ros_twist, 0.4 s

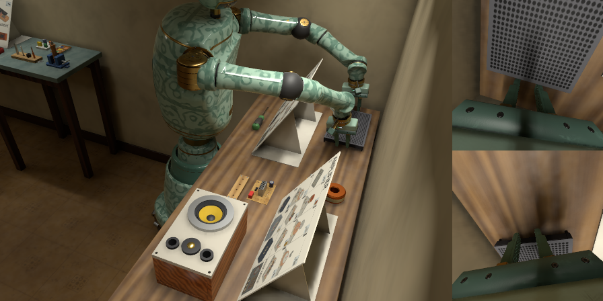R 622 -5 27, 19 13 -97, -97 20 -16, 30. L 667 275 28, 13 -2 -99, -98 14 -13, 30. Base. Camera 471 -1319 963, -19 76 -62, 97 25 0

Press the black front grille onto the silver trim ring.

right_twist: {linear: {x: 0.002, y: 0.019, z: -0.001}, angular: {x: 0.00, y: 0.00, z: 0.00}}
right_gripper: {position: 0.030}
left_twist: {linear: {x: -0.004, y: -0.019, z: 0.001}, angular: {x: 0.00, y: 0.00, z: 0.00}}
left_gripper: {position: 0.030}
cmd_vel: {linear: {x: 0.000, y: 0.000}, angular: {z: 0.000}}
